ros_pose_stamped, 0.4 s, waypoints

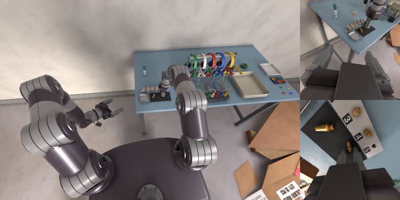R 564 -232 17, 0 0 -100, 87 -50 0, 22. L 444 137 149, 56 -69 -45, -79 -62 -3, 94. Camera 12 -12 837, 53 -10 -84, -18 -98 0
right_pose: {position: {x: 0.5636, y: -0.2317, z: 0.0172}, orientation: {x: -0.865, y: -0.502, z: -0.002, w: 0.001}}
right_gripper: {position: 0.0219}
left_pose: {position: {x: 0.4441, y: 0.1371, z: 0.1485}, orientation: {x: 0.763, y: -0.378, z: 0.477, w: 0.218}}
left_gripper: {position: 0.0940}

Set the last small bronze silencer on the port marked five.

right_pose: {position: {x: 0.5646, y: -0.2319, z: 0.0149}, orientation: {x: -0.865, y: -0.502, z: -0.004, w: 0.000}}
left_pose: {position: {x: 0.4436, y: 0.1372, z: 0.1487}, orientation: {x: 0.762, y: -0.380, z: 0.477, w: 0.219}}
